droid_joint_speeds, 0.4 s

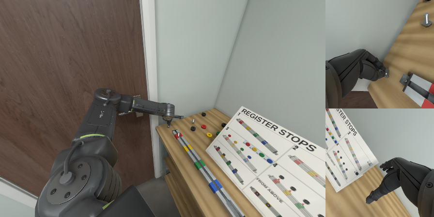R joints 154 75 -126 125 -90 78 -132, 436 -295 312, 0 0 -100, 100 0 0, 81, tips 13 -10 103, 18 89 104, 3 90 105, -11 90 102, -24 88 86. L joints 96 67 -118 98 48 -64 93, 537 433 33, 0 0 -100, -71 -71 0, 2, tips 12 -31 104, 20 -44 106, 5 -48 105, -8 -34 51, -18 -33 47. Torso joints 681. Base. Camera 115 63 549, 58 59 -57, 71 -70 0

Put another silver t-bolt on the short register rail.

[0.00, 0.00, 0.00, 0.00, 0.00, 0.00, 0.00, 0.00, 0.000, 0.000, 0.000, 0.000, 0.000, 0.000, 0.000, 0.000, 0.000, 0.000, 0.000, 0.000, 0.000, 0.000, 0.000, 0.25, 0.27, 0.11, 0.26, 0.22, 0.17, -0.88, 1.00, 0.002, -0.007, -0.002, 0.002, 0.003, -0.002, 0.000, 0.003, -0.002, 0.000, 0.000, 0.000, -0.001, 0.001, -0.002, 0.000, 0.000, 0.000, 0.000]
